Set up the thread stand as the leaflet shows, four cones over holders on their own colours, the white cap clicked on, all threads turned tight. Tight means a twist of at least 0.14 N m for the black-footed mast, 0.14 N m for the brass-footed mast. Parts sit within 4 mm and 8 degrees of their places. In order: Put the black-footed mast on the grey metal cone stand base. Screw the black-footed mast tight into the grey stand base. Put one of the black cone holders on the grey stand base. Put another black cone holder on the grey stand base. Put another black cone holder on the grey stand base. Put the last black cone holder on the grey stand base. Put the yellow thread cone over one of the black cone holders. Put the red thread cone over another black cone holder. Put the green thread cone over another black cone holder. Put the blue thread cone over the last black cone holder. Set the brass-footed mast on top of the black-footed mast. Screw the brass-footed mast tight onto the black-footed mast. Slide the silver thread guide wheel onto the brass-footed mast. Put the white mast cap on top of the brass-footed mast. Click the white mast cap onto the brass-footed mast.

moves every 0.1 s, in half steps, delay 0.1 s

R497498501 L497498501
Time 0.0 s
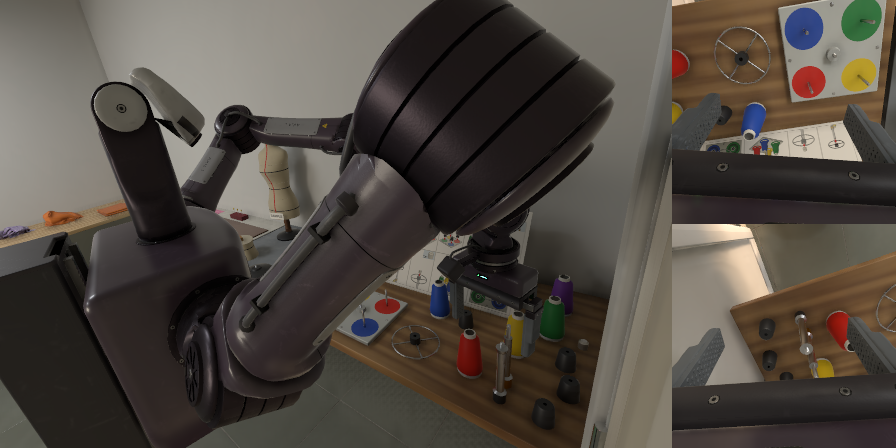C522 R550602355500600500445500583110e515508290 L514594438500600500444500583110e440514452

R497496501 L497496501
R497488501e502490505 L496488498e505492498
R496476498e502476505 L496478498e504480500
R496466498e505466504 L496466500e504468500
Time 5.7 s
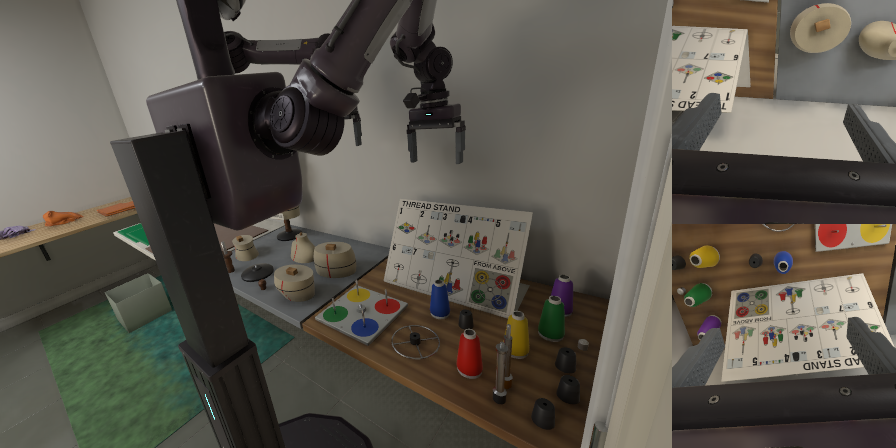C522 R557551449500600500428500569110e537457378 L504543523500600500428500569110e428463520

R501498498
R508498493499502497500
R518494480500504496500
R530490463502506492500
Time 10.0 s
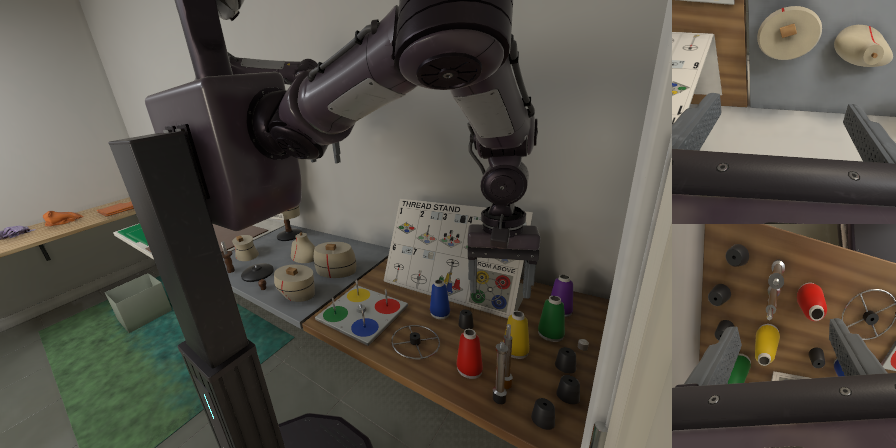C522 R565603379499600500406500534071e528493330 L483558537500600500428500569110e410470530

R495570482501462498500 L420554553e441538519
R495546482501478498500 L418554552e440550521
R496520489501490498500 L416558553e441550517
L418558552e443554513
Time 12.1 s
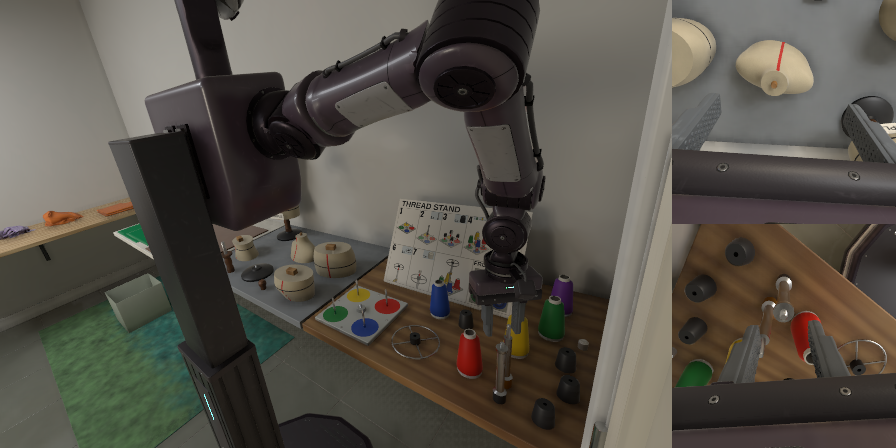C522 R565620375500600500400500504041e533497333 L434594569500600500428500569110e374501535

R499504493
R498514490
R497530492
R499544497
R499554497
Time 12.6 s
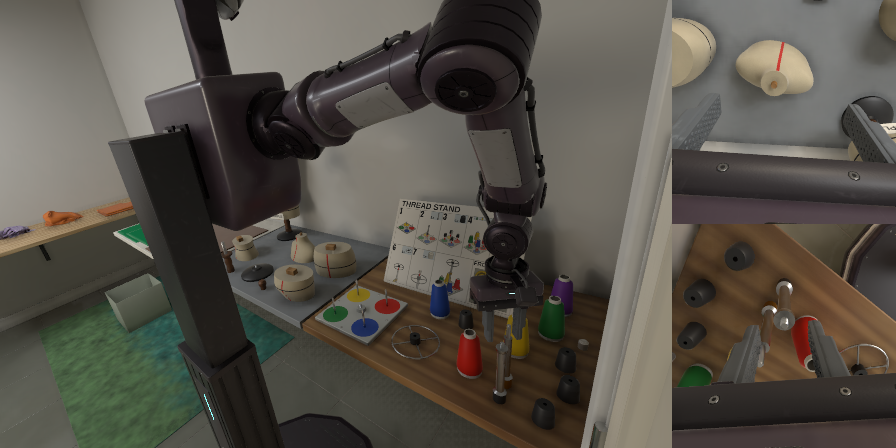C522 R565624374500600500400500504041e534499333 L434594569500600500428500569110e374501535

R498558499
R498552499
R498540499
R498522499
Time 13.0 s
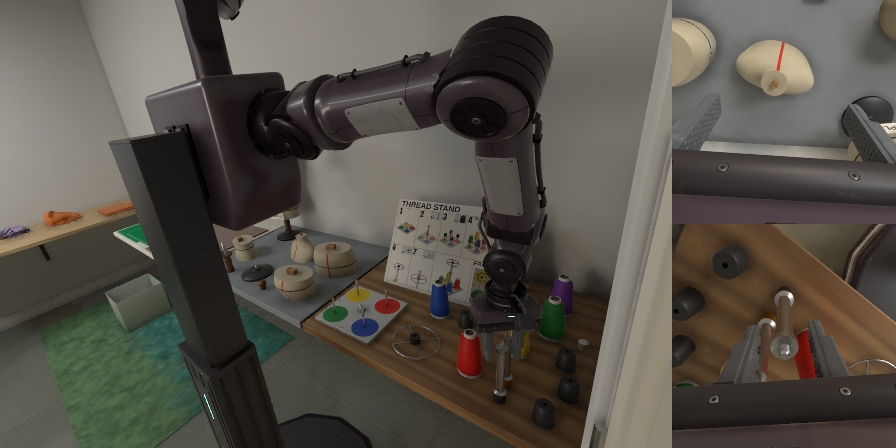C522 R565636374500600500400500504041e539506336 L434594569500600500428500569110e374501535

hold
R496498498
R496498498500500500460
R498498499500500500460
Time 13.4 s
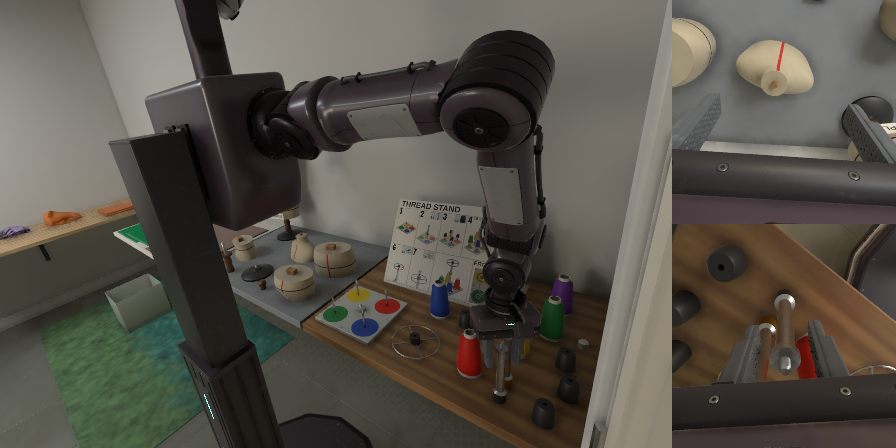C522 R565639374500600500400500504041e540508337 L434594569500600500428500569110e374501535

R500498500500500500460
R500498500500500500465
hold
hold
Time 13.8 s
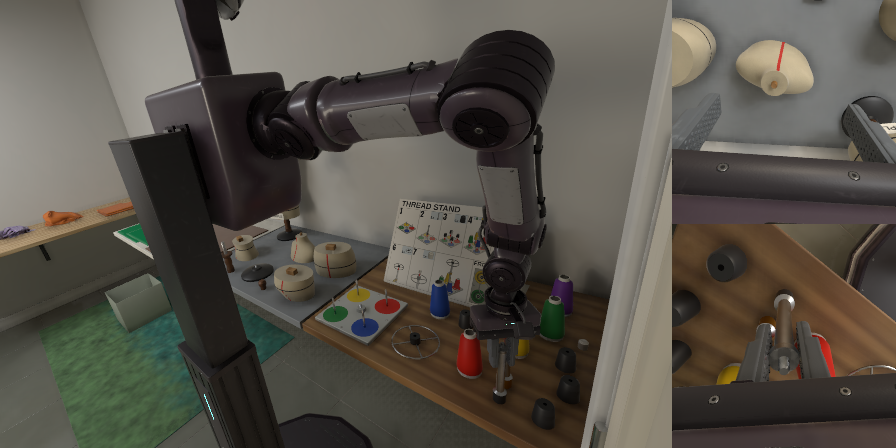C522 R565639374500600500400500504021e540509337 L434594569500600500428500569110e374501535

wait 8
R501486498
R500468500500498500500
R497438503500488500500
R494412508500476500500
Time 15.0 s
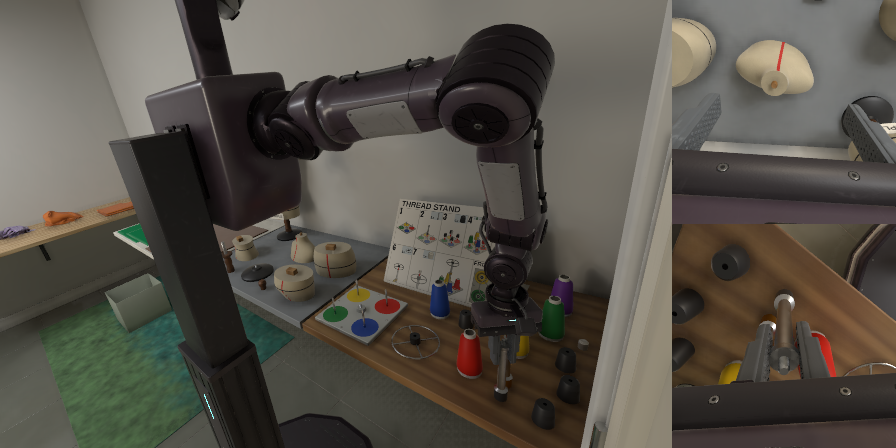C522 R566636374500600500400500504021e539506336 L434594569500600500428500569110e374501535

R494394523500466500500
R489394543500458500500
R482414567500454500500
R475444588500452500500
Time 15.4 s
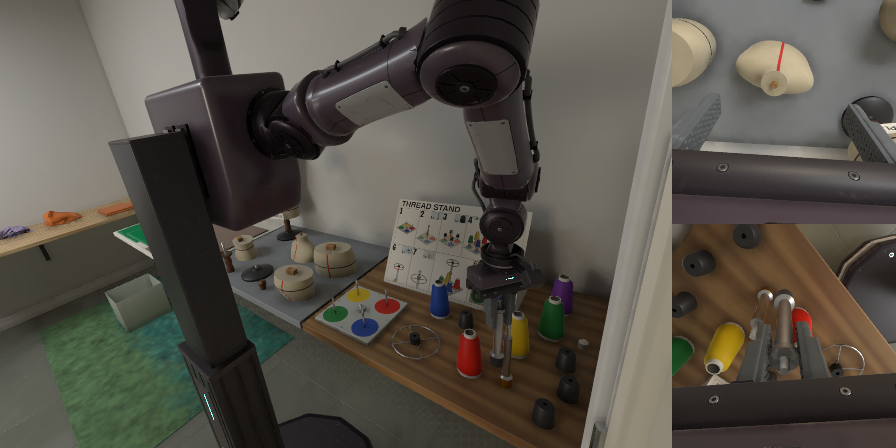C522 R564615379500600500402500480021e533496333 L434594569500600500428500569110e374501535

R466474606500446500500
R459496613500442500500
R450512611500440500500
R443520608500436500500
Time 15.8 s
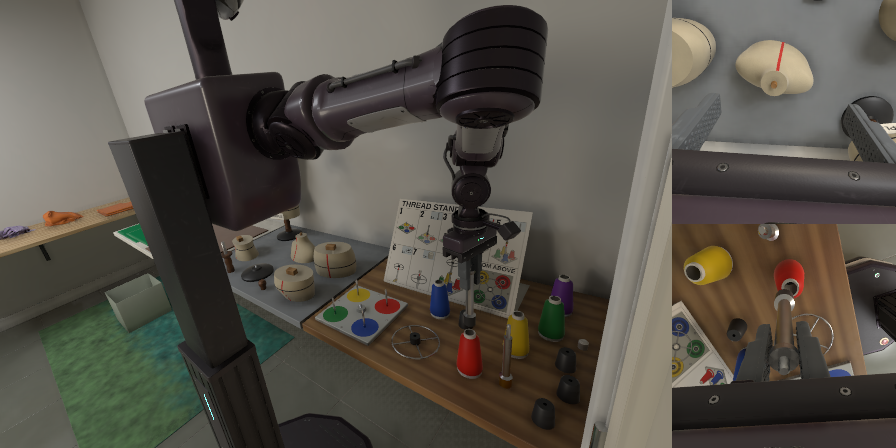C522 R557608401500600500418500443021e540506337 L434594569500600500428500569110e374501535

R436522605500436500500e549606580
R431524600502436501500e542590595
R424524597502436501500e540568604
R418524592500438500500e538544617
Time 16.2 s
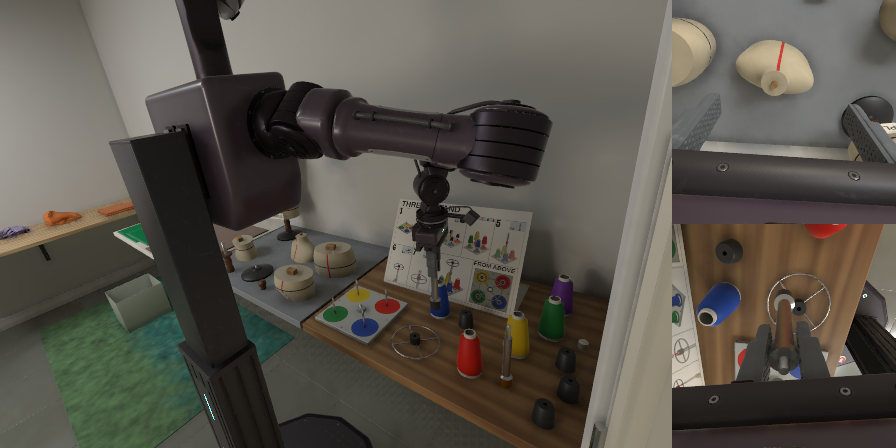C522 R542614427500600500460500408021e552531359 L434594569500600500428500569110e374501535

R413520588500440500500e534524626
R407520582502442501500e526508633
R402518574502444501500e517494640
R400514568500448500500e506480648
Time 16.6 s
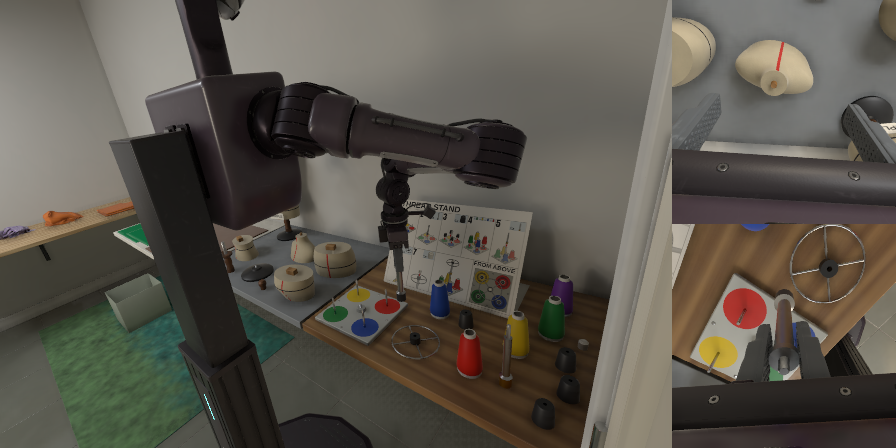C522 R525618444500600500500500400021e558534381 L434594570500600500428500569110e374501535

R398518558500456500500e491470652
R404526550500462500500e475470643
R432532532502472501500e470480603
R460534515502482501500e479498554
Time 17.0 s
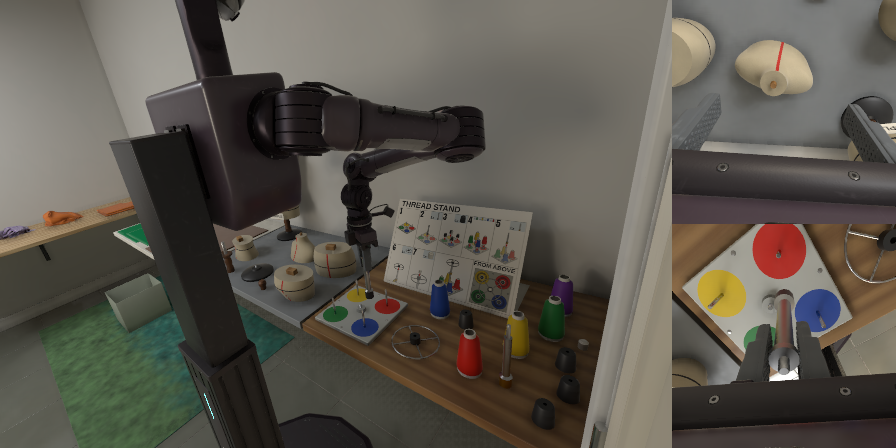C522 R504623458501600500534499406021e556529413 L434594570500600500428500569110e373501535

R484522501
R495506497
hold
hold
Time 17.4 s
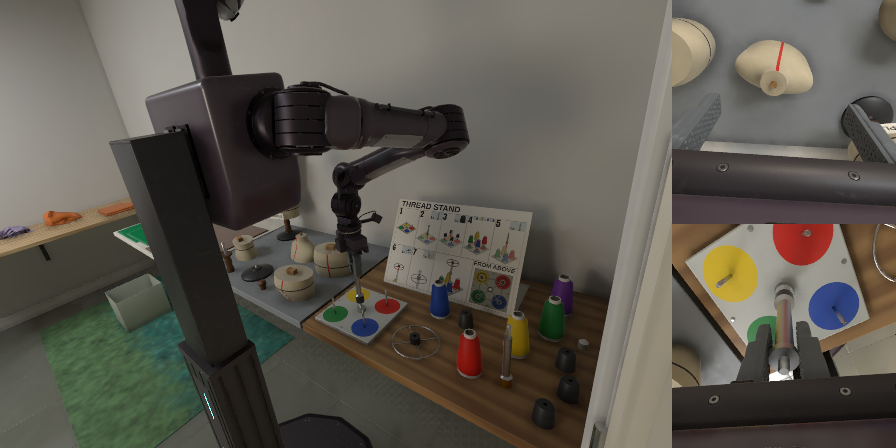C522 R499628461501600500542500409021e553529420 L434594569500600500428500569110e373501535

R499504497500498500500
R499510497
R499510497
R502508496
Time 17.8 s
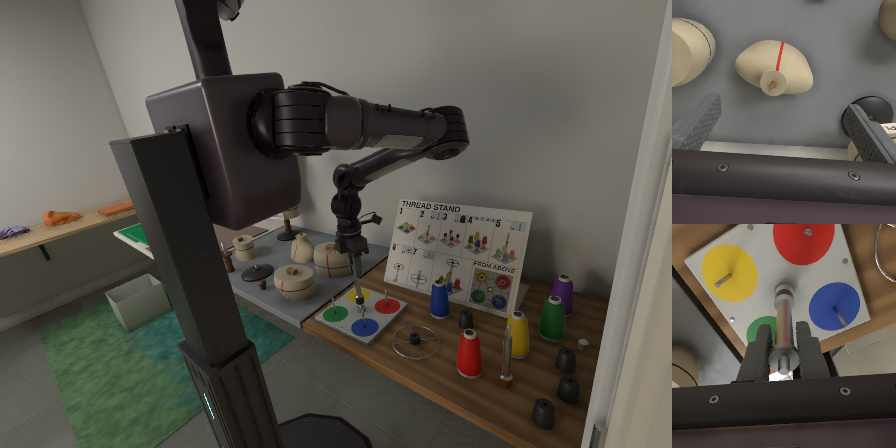C522 R499629461500600500542500409021e553529420 L434594570500600500428500569110e373501535

R502510496
R501510498
hold
R499500497
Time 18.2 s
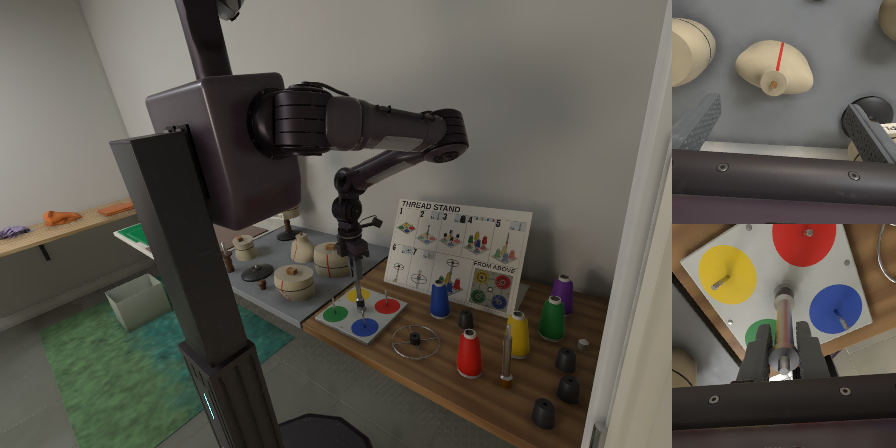C522 R499632461500600500542500409021e552531421 L434594570500600500428500569110e373501535

hold
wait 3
R500498496
R501498494499500502500
hold
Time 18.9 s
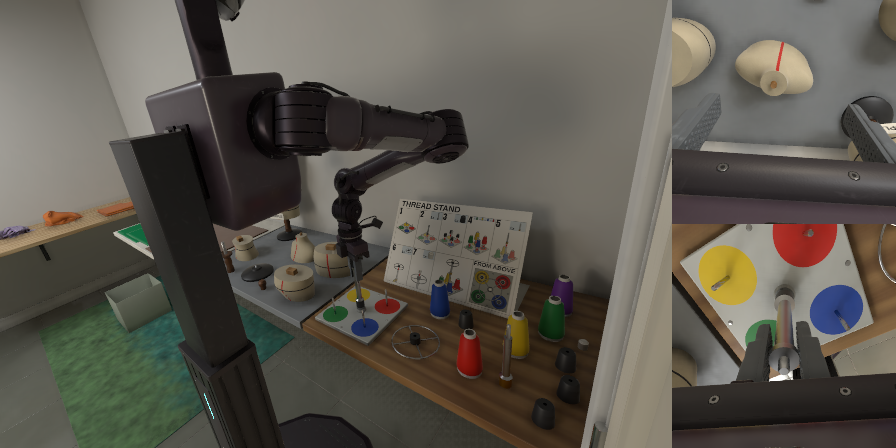C522 R499632461501600500542500409021e552531420 L434594570500600500428500569110e373501535

hold
hold
R500504496
R499508497498508499500
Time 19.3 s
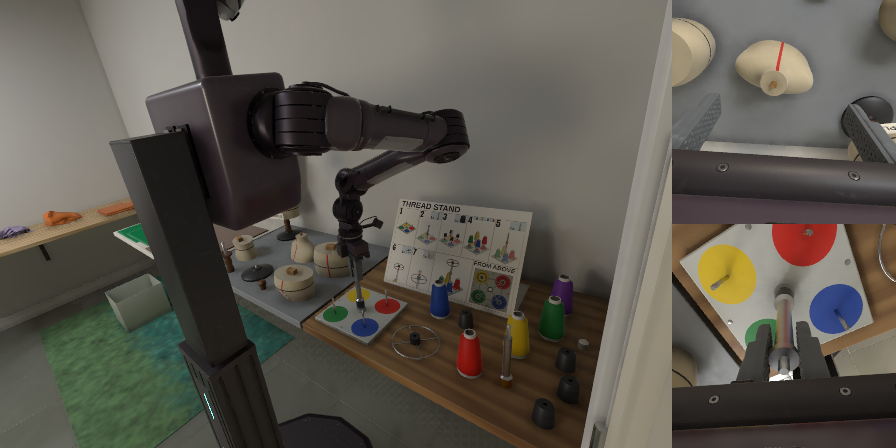C522 R499632460500600500542500409021e553531420 L434594570500600500428500569110e373501535

R500506496498546499500
R500506496500588500500
R500506496500606500500
R500506496500610500500e495526487
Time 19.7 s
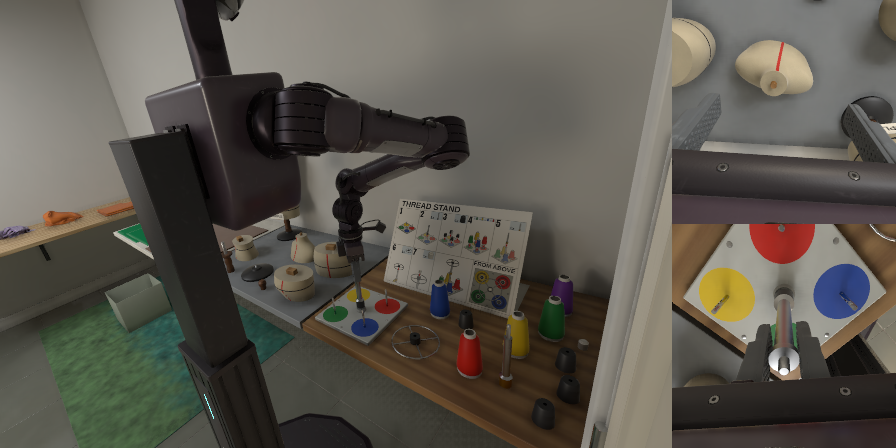C522 R499632461500600500500500400021e552534418 L434594570500600500428500569110e373501535

R500506496500610500500
R500506496500610500500
R500506496500612500500e496514494
R500506496500612500500e499502502
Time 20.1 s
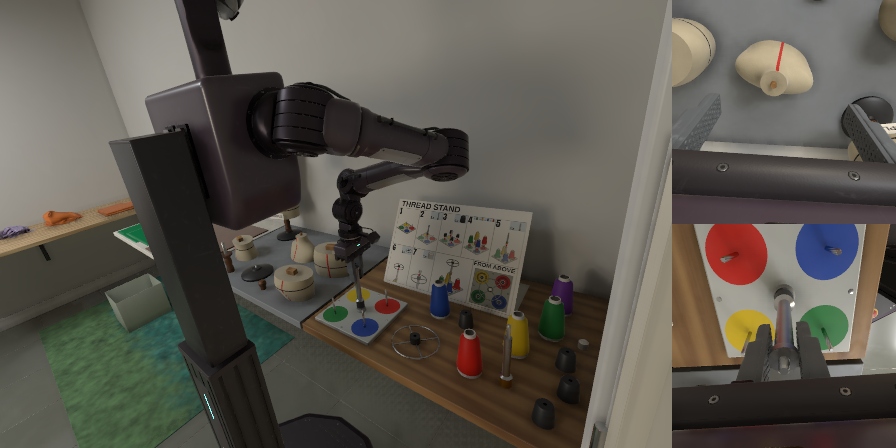C522 R499632460500600500427500432021e552539415 L434594570500600500428500569110e374501535

R500506496500612500500e498506499
R500506496500610500500e499502502
R500506496500610500500
R500506496500604500500e495518491
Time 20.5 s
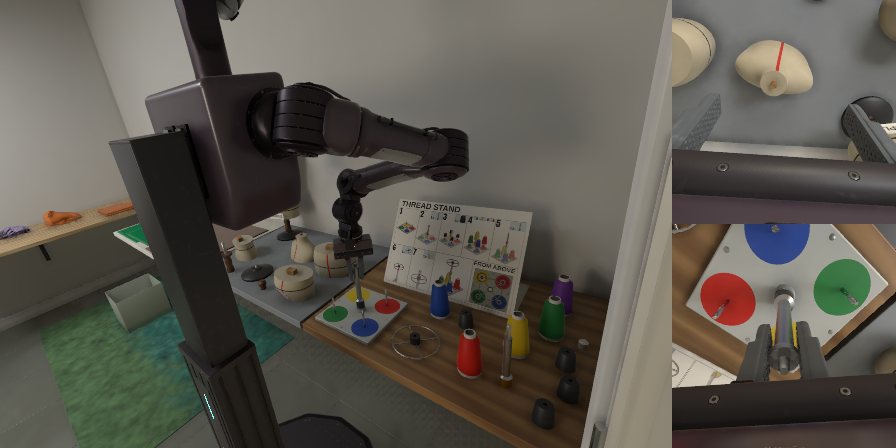C522 R499632460500600500400500508021e552539415 L434594570500600500428500569110e374501535

R500506496500566500500
R500506496500524500500
hold
hold
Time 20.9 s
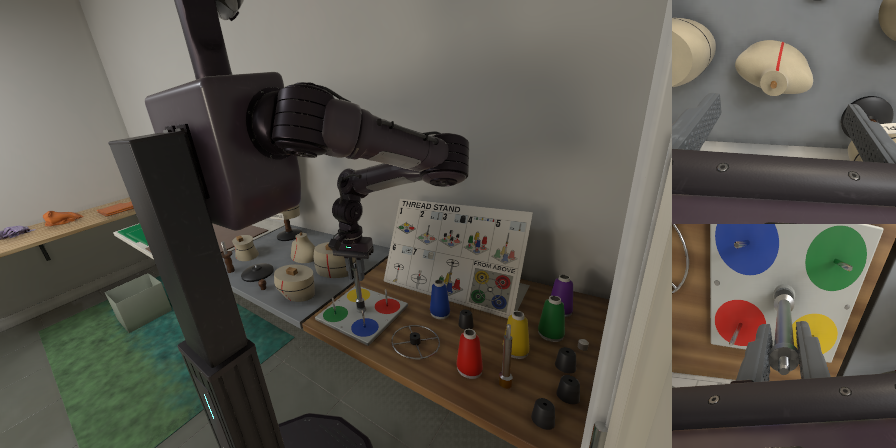C522 R499632460500600500411500545021e551542413 L434594570500600500428500569110e374501535

R500506496500500500511
hold
hold
hold
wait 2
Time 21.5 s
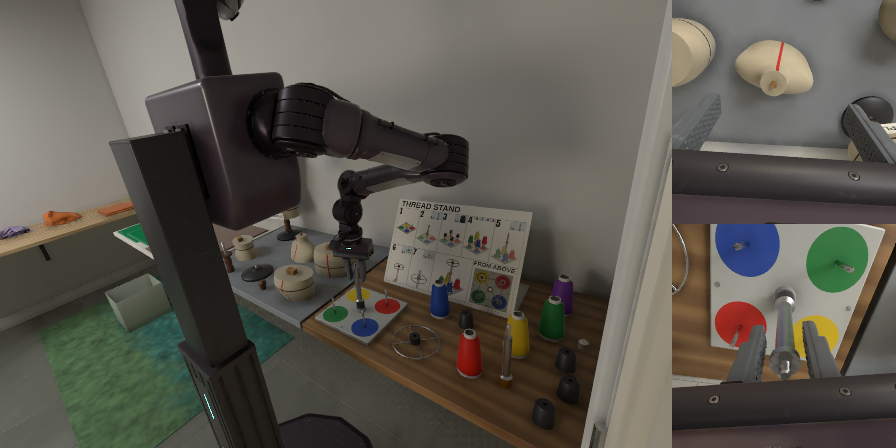C522 R499633460500600500411500545032e551542413 L434594570500600500428500569110e374501535

R501498498500476500500
R501494498500430500500
R499494497502398501500e506472516
R498496499502388501500
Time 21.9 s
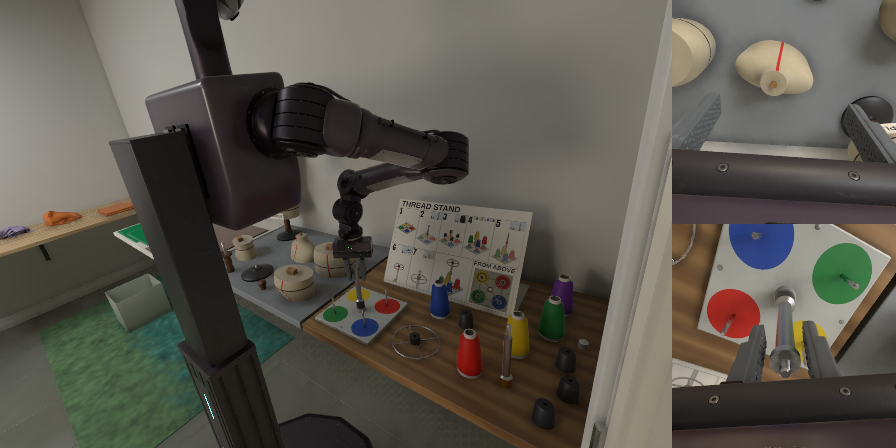C522 R499633460500600500400500502032e552539415 L434594570500600500428500569110e373501535

R501498498500386500500
R501498498500386500500
R499500497500386500500e501470522
R500500496500386500500
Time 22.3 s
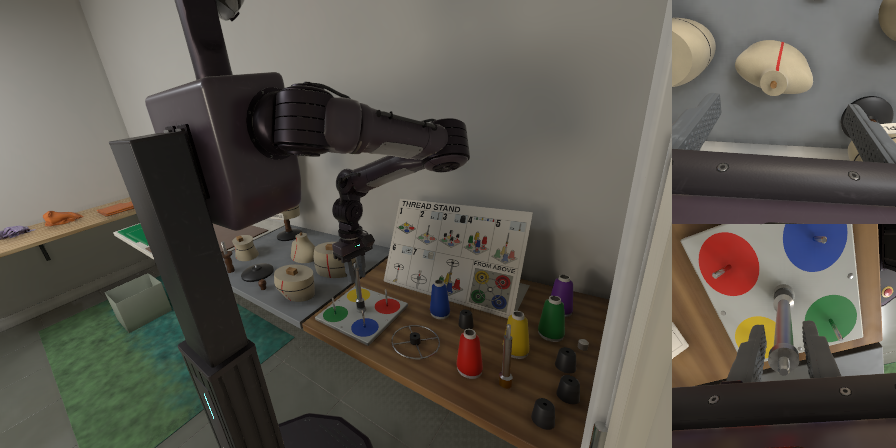C522 R499632460500600500426500433032e552535417 L434594570500600500428500569110e373501535

R501498498500386500500
R501498498500386500500
R499498497502386501500e496468522
R499500497502388501500
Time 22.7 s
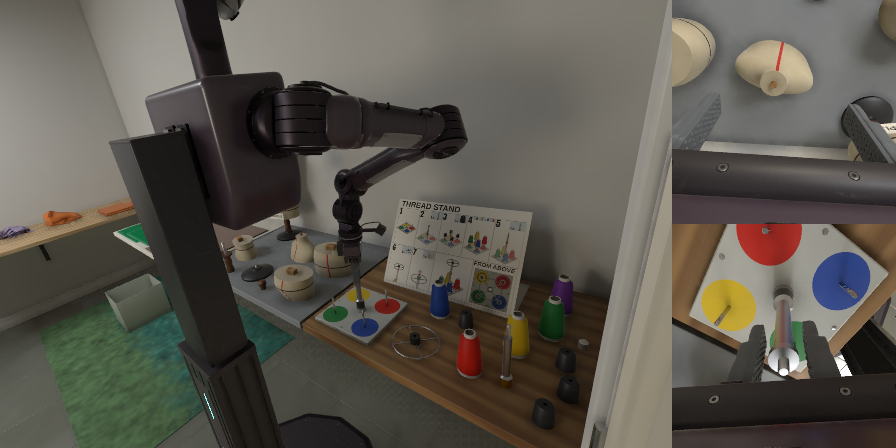C522 R499632460500600500503500400032e552529422 L434594570500600500428500569110e373501535

R501500498500388500500
R500498496500386500500e489466528
R499498497500386500500
R499498497500386500500
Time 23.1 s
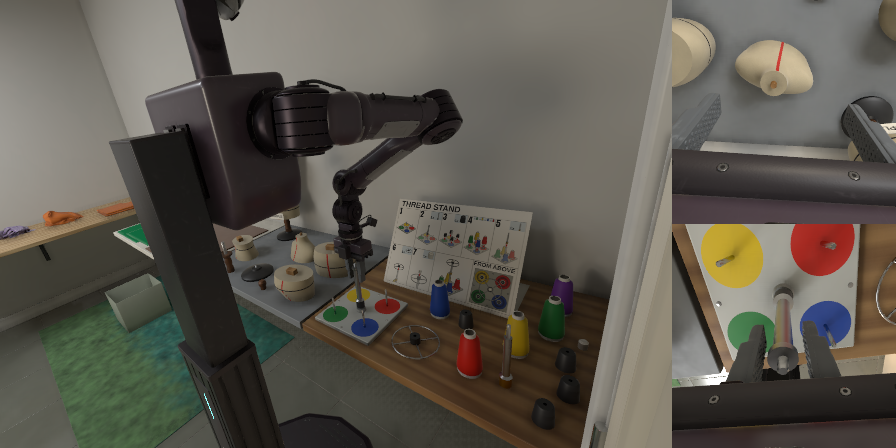C522 R499632460500600499584500445032e550520429 L434594570500600500428500569110e373501535

R501500498502386501500e496486509
R502500496502386501500e500496500
R502498496500388500500e499498502
R501498498500388500500e499498502
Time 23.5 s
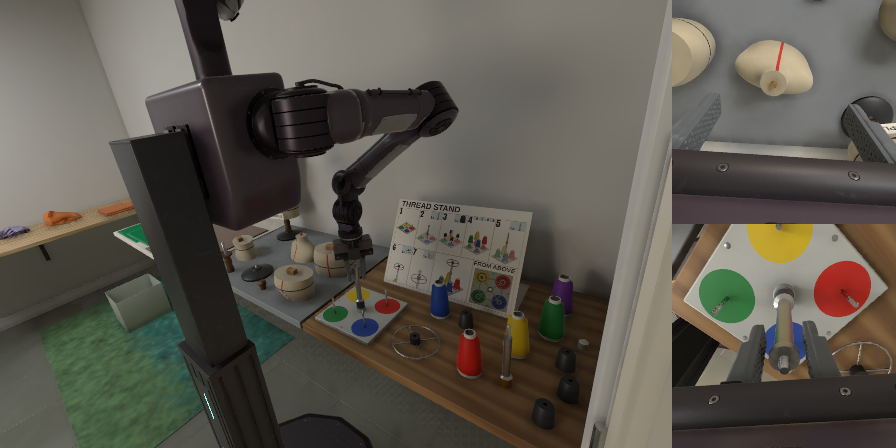C522 R499633460500600500598500517032e550517430 L434594570500600500428500569110e373501535

R499500497500386500500e499500502
R499500497500386500500e499500502
R499500497500386500500e498498504
R499498497500386500500e499498502
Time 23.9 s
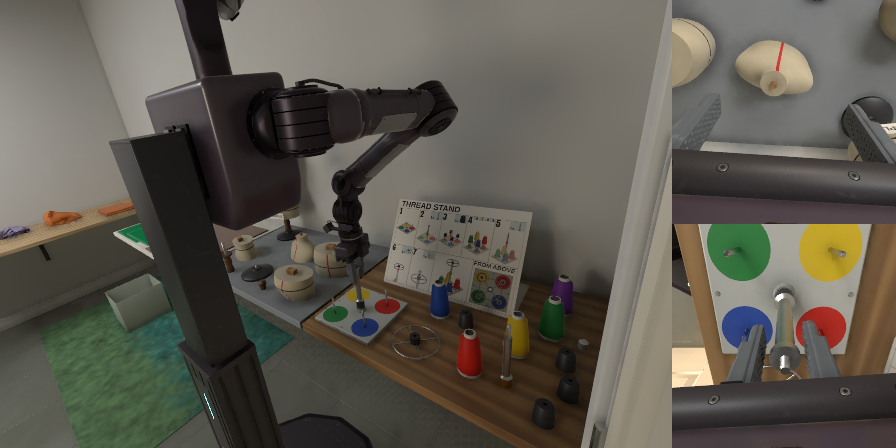C522 R499632460500600500552500586032e549517430 L434594570500600500428500569110e373501535

R499498497500386500500
R501500498500388500500
R501500498500412500468
R499498497500458500500
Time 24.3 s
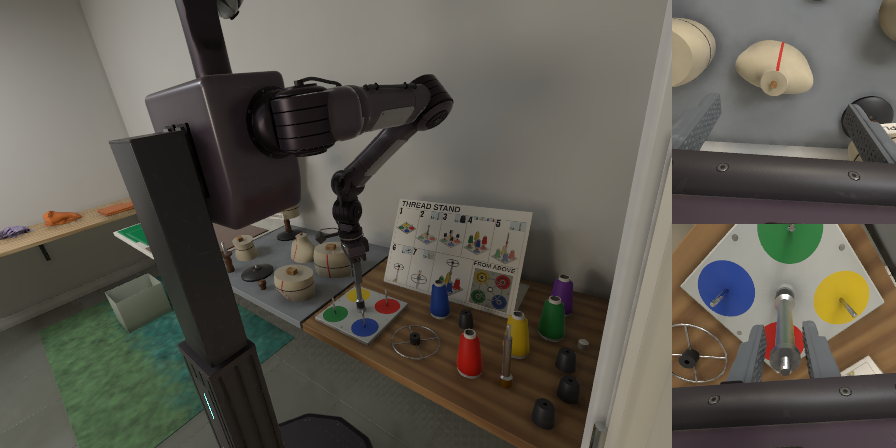C522 R499633460500600500471500596032e548514433 L434594570500600500428500569110e374500535

R500498496500490500500
hold
hold
hold
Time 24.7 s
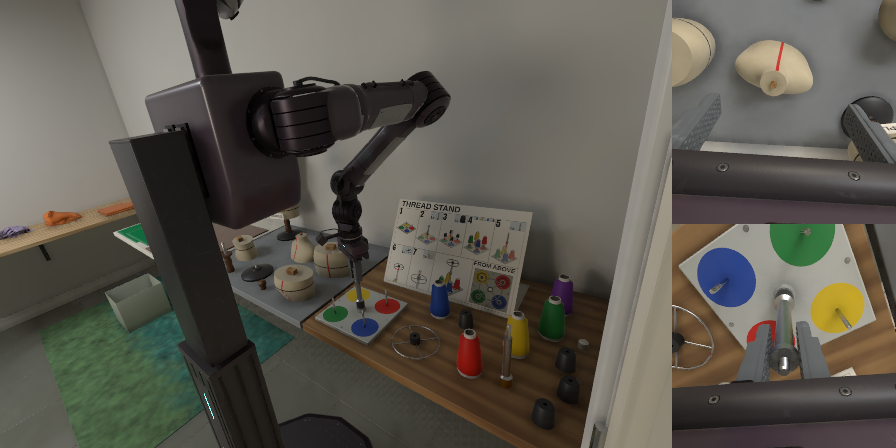C522 R499632460500600500461500592021e547512434 L434594570500600500428500569110e374500535

R502500496500526500500
R502500496500572500500
R502500496500602500500
R502500496500612500500
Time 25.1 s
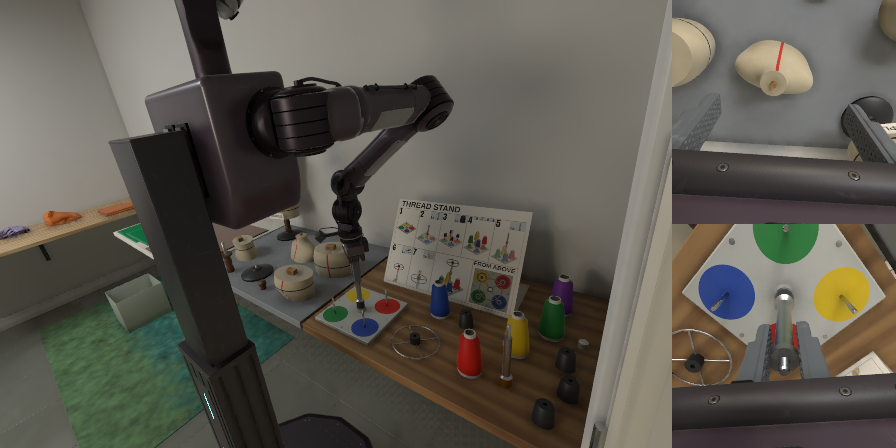C522 R499632460500600500506500600021e549516431 L434594570500600500428500569110e374500535

R502500496502614501500
R500500496502614501500
R500500496500614500500
R500500496500614500500
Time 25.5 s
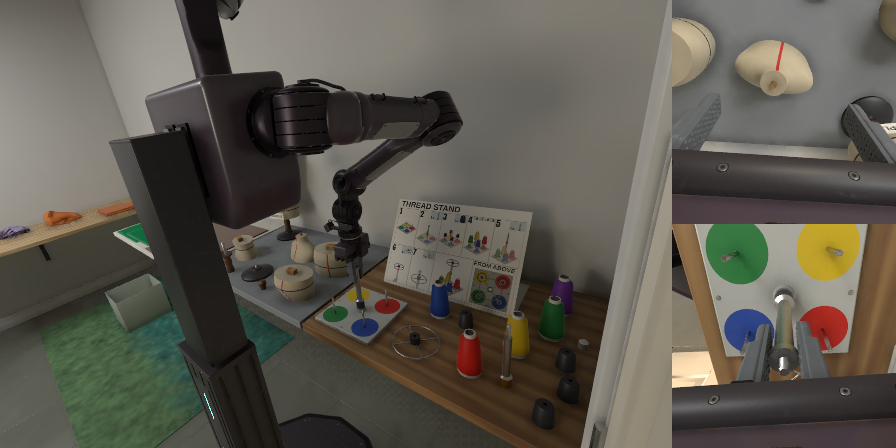C522 R499632461500600500572500569021e551522427 L434594570500600500428500569110e373500535

R500500496502614501500
R500500496502614501500e506526478
R501500494500614500500
R501500494500614500500
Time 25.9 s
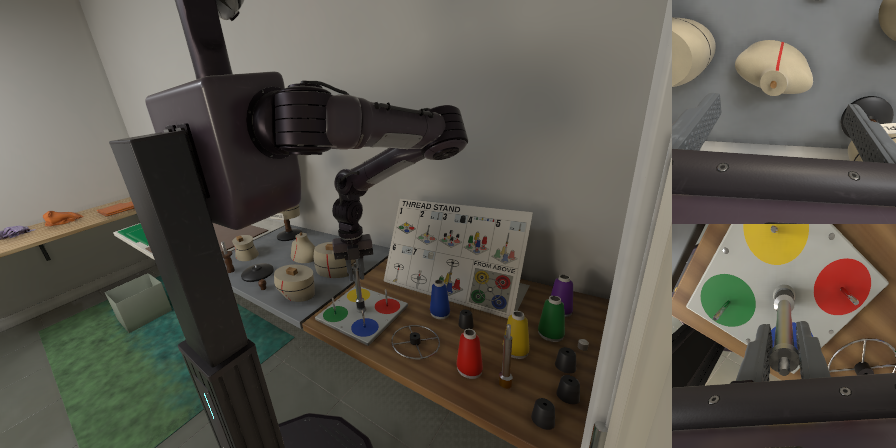C522 R499633461500600500600500490021e552529421 L434594570500600500428500569110e373500535

R500500496500614500500
R500500496500614500500
R498500495500612500500
R498500495500614500500e497522488
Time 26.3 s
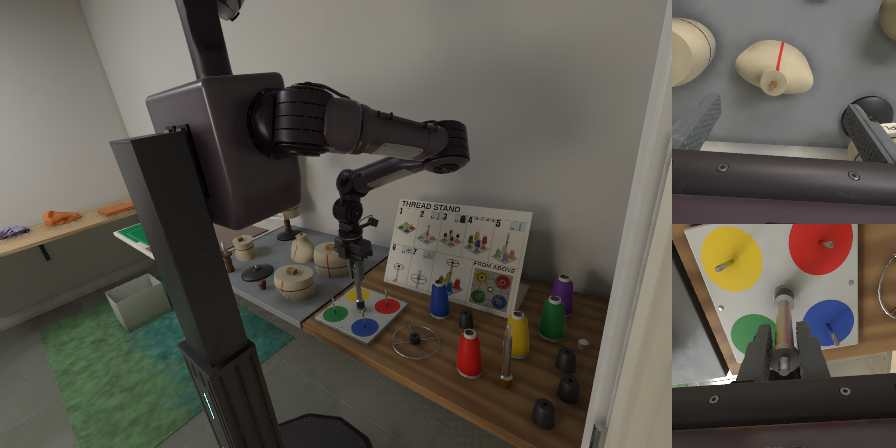C522 R499633461500600500557500418021e552536417 L434594570500600500428500569110e373501535

R498500495500614500500
R498500495500614500500e498504499
R498500495500612500500
R498500495500614500500e499496506
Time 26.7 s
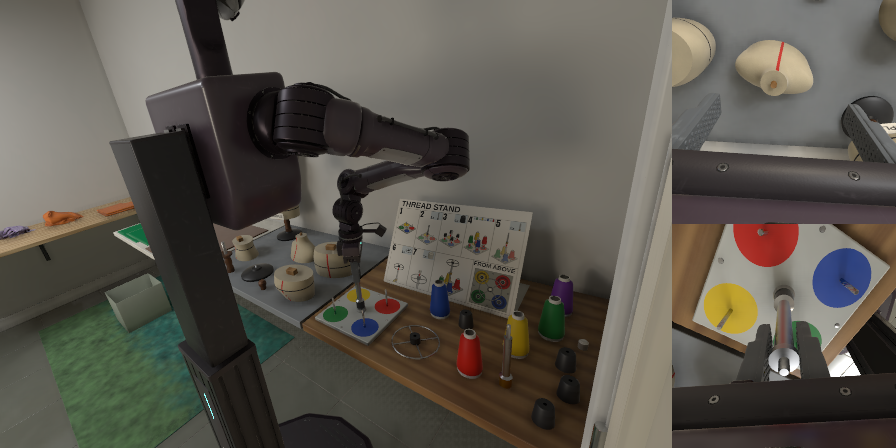C522 R499633460500600500476500403021e552539415 L434594570500600500428500569110e373501535

R499500497500614500500
R499500497500614500500e501498503
R499500497500614500500e501498503
R499500497500614500500e499494506
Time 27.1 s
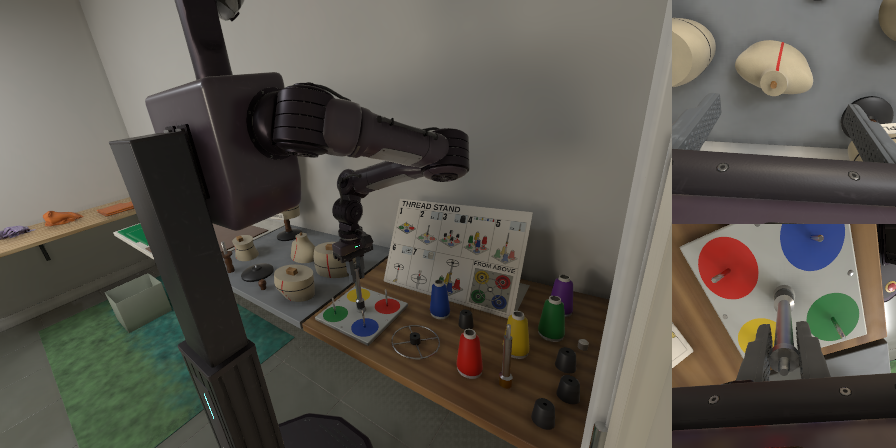C522 R499633460500600500410500455021e552539415 L434594570500600500428500569110e373501535

R499500497500614500500e499500502
R499500497500612500500
R499500497500588500500
R501500498500542500500
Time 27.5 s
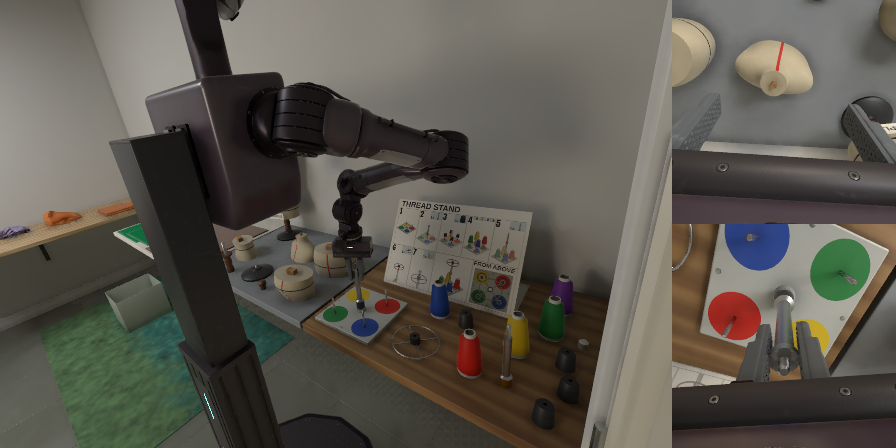C522 R499633460500600500407500536021e551540414 L434594570500600500428500569110e373501535

hold
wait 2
R502500496500500500511
hold
hold
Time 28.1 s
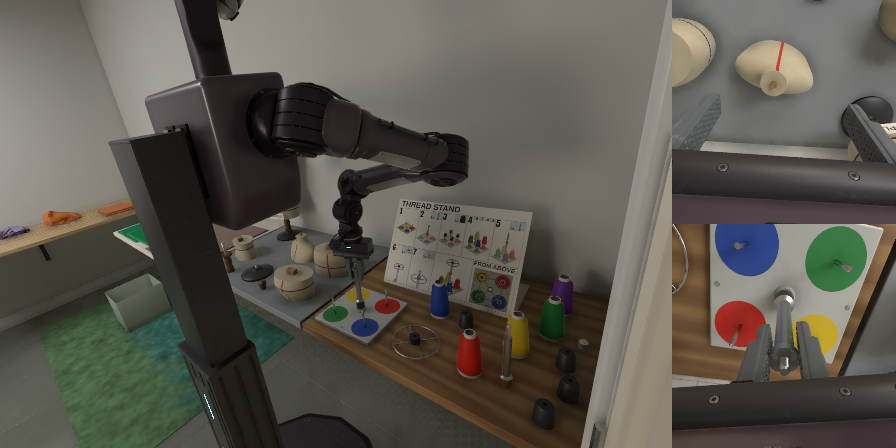C522 R499633460500600500411500546021e551542413 L434594570500600500428500569110e374501535

hold
R499500497
hold
R499498497502474501500e503486508
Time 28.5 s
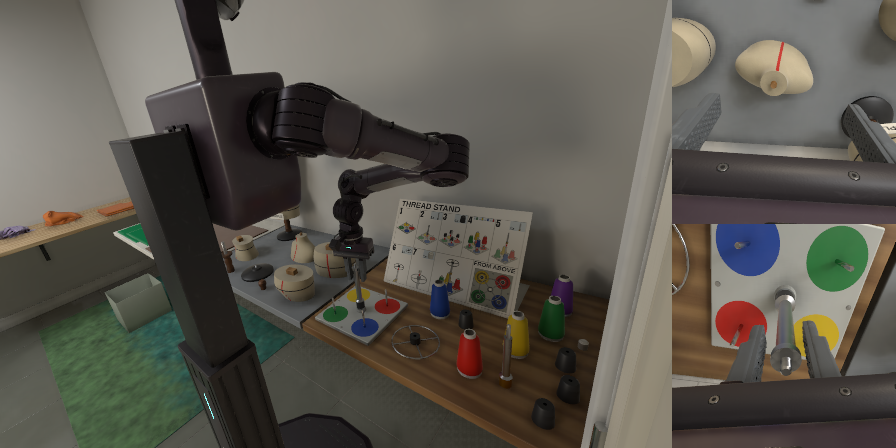C522 R499633460500600499411500546032e551542413 L434594570500600500428500569110e373501535

R499498497502430501500
R499498497500398500500
R499500497500388500500
R501498498500386500500e501474521
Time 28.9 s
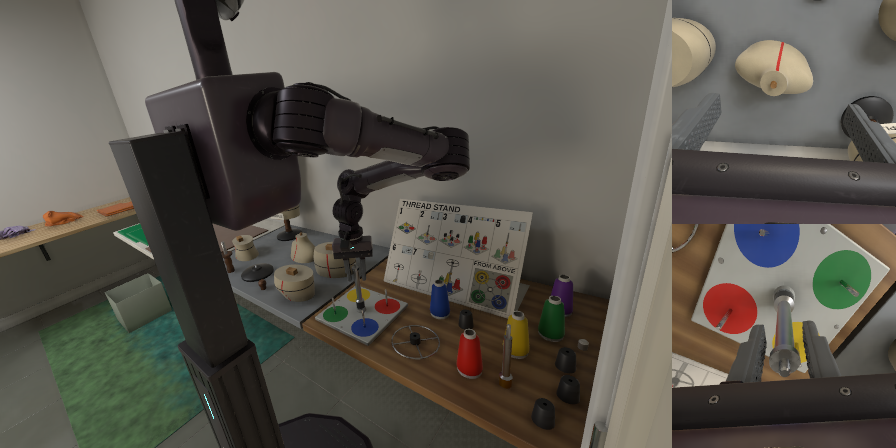C522 R499633460500600500400500502032e552538415 L434594570500600500428500569110e373501535

R501498498500386500500
R501498498502386501500e499470522
R499500497502386501500
R500500496500386500500
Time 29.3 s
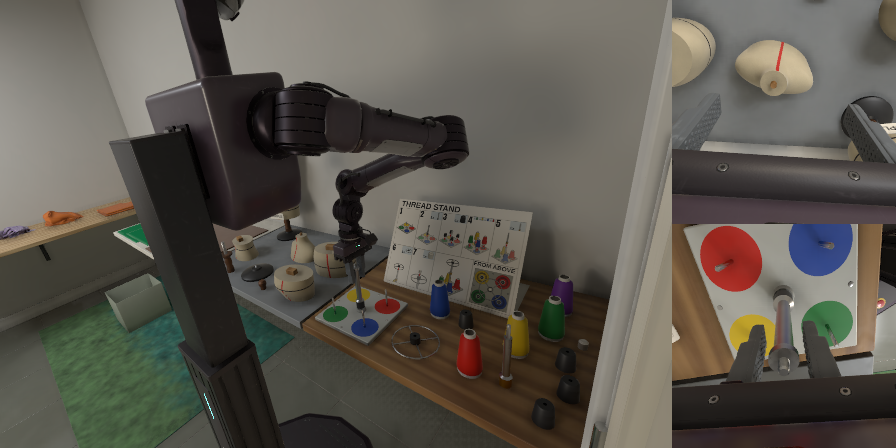C522 R499633460500600500433500425032e552533419 L434594570500600500428500569110e373501535

R500498496500386500500e497466525
R501498498502386501500
R501498498500388500500
R499500497500388500500
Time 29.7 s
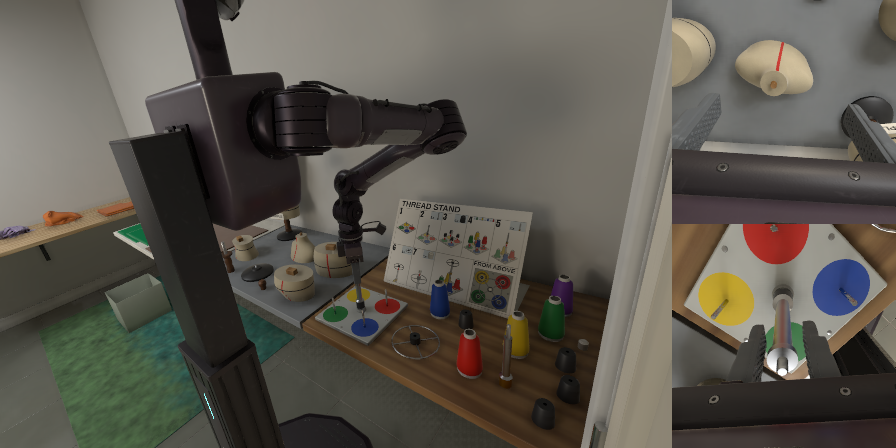C522 R499633460500600500513500401032e552526424 L434594570500600500428500569110e373501535

R499500497500386500500e492464527
R499498497502386501500
R501498498502386501500e493478515
R501500498500386500500e495488511
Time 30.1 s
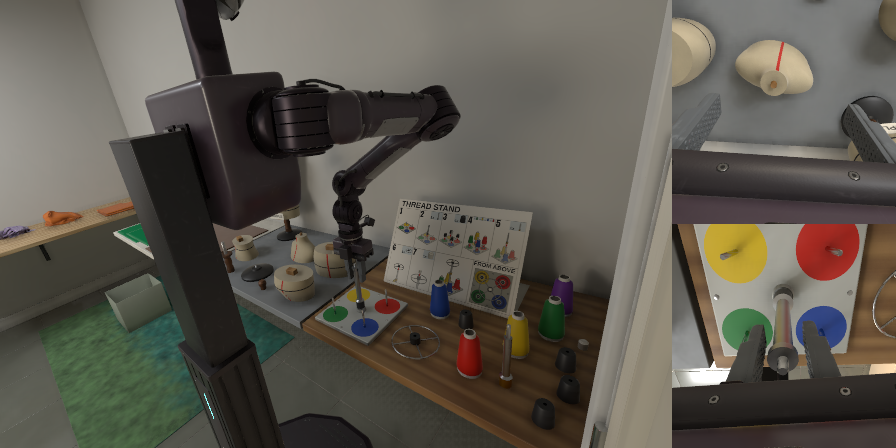C522 R499633460500600500584500445032e550519429 L434594570500600500428500569110e373500535

R500498496500388500500e499498502
R501498498500388500500e500502500
R499500497500386500500e499502502
R501498498500386500500e498496504
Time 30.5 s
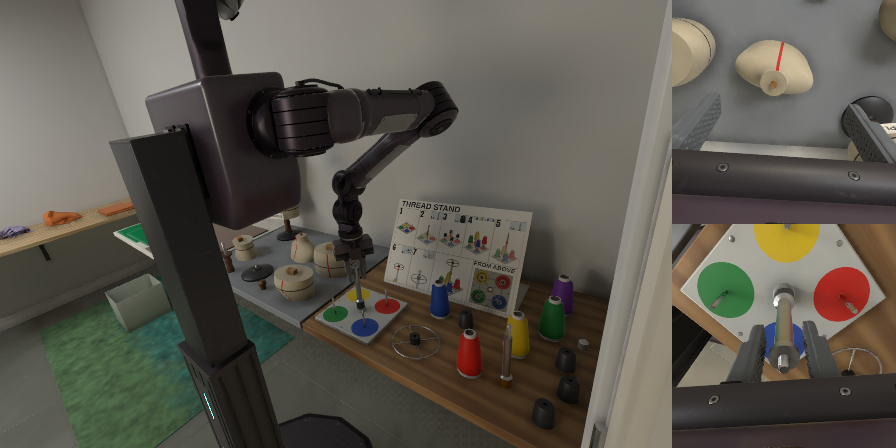C522 R499633460500600500596500527032e549518430 L434594570500600500428500569110e373501535

R499498497500386500500e498496504
R499500497502386501500e503506495
R499500497500386500500e503504497
R502500496500386500500e499498502
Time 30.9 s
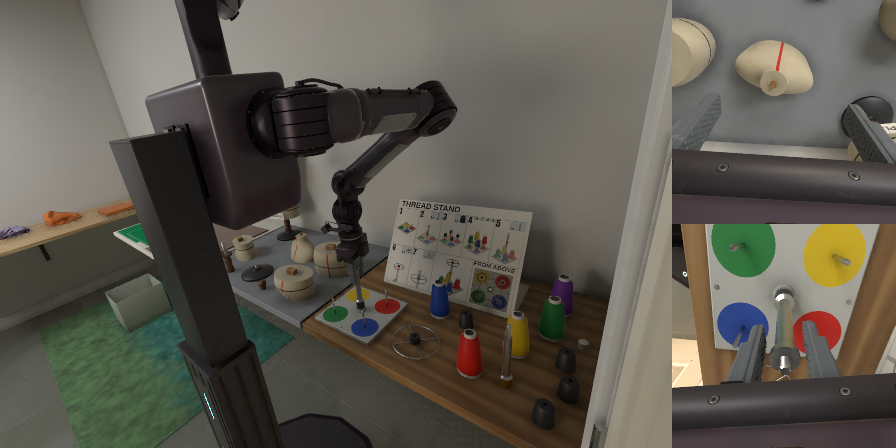C522 R499633460500600500542500591032e549518430 L434594570500600500428500569110e373501535

R501498498500386500500
R499498497500412500468
R499500497500458500500
hold
